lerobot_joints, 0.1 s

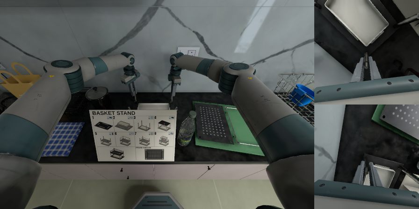R joints 87 11 -100 49 95 -80 120, 787 -119 970, 0 0 -100, -99 -12 0, 17. L joints 89 16 -105 51 99 -78 -92, 789 174 971, 0 0 -100, -81 59 0, 17. Torso joints 799. Base. Head 0 46. Camera 139 1 1525, 69 0 -72, 0 -100 0
{"right_j1.pos": 87.1, "right_j2.pos": 11.4, "right_j3.pos": -100.0, "right_j4.pos": 48.6, "right_j5.pos": 94.7, "right_j6.pos": -80.0, "right_j7.pos": 120.0, "right_grip.pos": 14, "left_j1.pos": 89.2, "left_j2.pos": 16.4, "left_j3.pos": -104.9, "left_j4.pos": 50.9, "left_j5.pos": 99.1, "left_j6.pos": -77.5, "left_j7.pos": -92.3, "left_grip.pos": 13, "t1.pos": 799.5, "forward.pos": 0.0, "left.pos": 0.0, "turn_left.pos": 0.0, "pan.pos": -0.1, "tilt.pos": 45.9}

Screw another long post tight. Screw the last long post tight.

{"right_j1.pos": 87.4, "right_j2.pos": 11.3, "right_j3.pos": -100.5, "right_j4.pos": 48.5, "right_j5.pos": 95.3, "right_j6.pos": -79.9, "right_j7.pos": 155.5, "right_grip.pos": 0, "left_j1.pos": 89.1, "left_j2.pos": 16.6, "left_j3.pos": -104.4, "left_j4.pos": 51.6, "left_j5.pos": 98.5, "left_j6.pos": -77.5, "left_j7.pos": -128.7, "left_grip.pos": 0, "t1.pos": 798.3, "forward.pos": 0.0, "left.pos": 0.0, "turn_left.pos": 0.0, "pan.pos": -0.2, "tilt.pos": 45.9}
